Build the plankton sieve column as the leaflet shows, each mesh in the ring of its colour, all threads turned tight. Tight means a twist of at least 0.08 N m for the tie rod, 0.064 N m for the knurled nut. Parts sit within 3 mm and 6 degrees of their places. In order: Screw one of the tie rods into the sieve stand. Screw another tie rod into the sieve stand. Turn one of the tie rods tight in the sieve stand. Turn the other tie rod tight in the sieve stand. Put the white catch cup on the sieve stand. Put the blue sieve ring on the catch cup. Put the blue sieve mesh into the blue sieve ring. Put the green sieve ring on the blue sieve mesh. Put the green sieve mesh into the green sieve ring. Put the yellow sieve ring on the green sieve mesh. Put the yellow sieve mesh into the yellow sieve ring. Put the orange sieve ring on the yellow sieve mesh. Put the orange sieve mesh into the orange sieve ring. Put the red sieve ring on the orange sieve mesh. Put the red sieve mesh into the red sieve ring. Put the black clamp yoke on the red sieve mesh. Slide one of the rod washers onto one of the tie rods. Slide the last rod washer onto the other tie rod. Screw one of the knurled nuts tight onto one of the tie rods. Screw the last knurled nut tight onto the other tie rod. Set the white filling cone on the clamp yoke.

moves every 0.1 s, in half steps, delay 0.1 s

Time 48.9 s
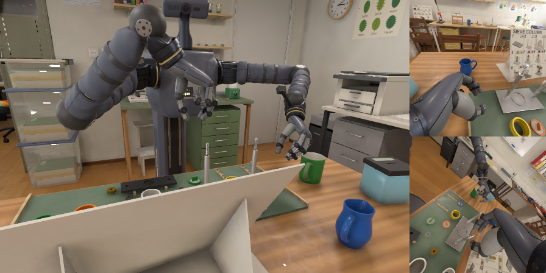C518 R501532393500600500589500545026t515526624i524567625m506567625r490540566l478539559e425534400 L567566423447580473456500590027t515474624i523432625m507432625r490460566l479461560e612511531

R565504512500464500500e559474487 L502496535514520470500
R563504512498464500500e567484492 L497498536512520470500
R563506514500464498500e566480494 L493498535510520469500
R563506512500464498500e568474497 L491500535510520471500
R563508512498464500500e569474501 L489500535508520471500
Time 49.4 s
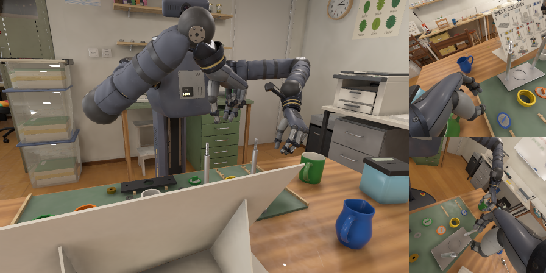C518 R519534397500600500568500573026t515526624i524567625m506567625r490540566l478539559e443527398 L567566434468594491474500597027t515474624i523432625m507432625r490460566l479461560e612503532

R563512514500464500500e569468503 L487500534506522469500
R563516512500464500500e570472509 L488502532506520469500
R559522511498462498500e571478513 L490502531505518472500
R553532510500464498500e566478515 L491502525504514478500
R541546508500468500500e554492516 L492502519501510484500
